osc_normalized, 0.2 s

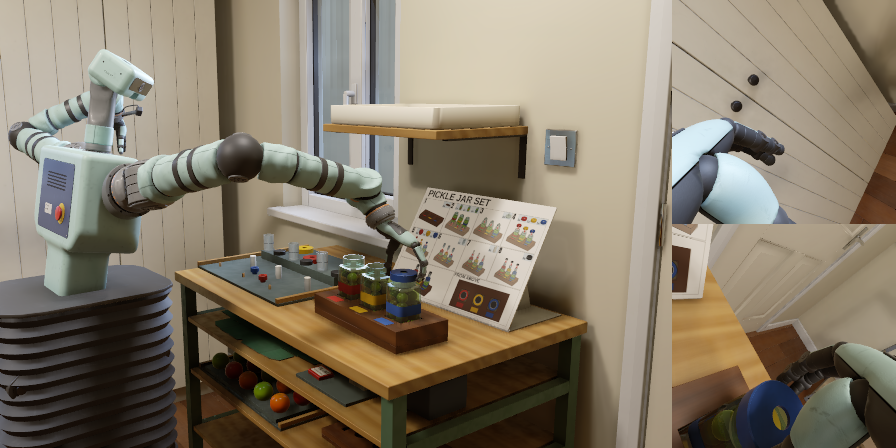R 456 -658 147, -1 0 -100, 28 -96 0, 62, tips 13 2 105, 20 77 105, 5 77 105. L 305 467 346, 0 -1 -100, -41 -91 1, 81, tips 13 10 103, 18 -89 104, 3 -90 105. Base. Camera -529 -1642 525, 62 76 -19, 78 -63 -1

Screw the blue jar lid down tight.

[-0.004, 0.006, 0.001, 0.001, -0.001, 0.629, -0.55, 0.000, 0.000, 0.000, 0.000, 0.000, 0.000, 0.000, 0.000, 0.000, 0.000, 0.000, 0.000, 0.000, 0.000, 0.000, -1.00, 0.000, 0.000, 0.000, 0.000, 0.000, 0.000, 0.000, 0.000, 0.000, 0.000, 0.000, 0.000]
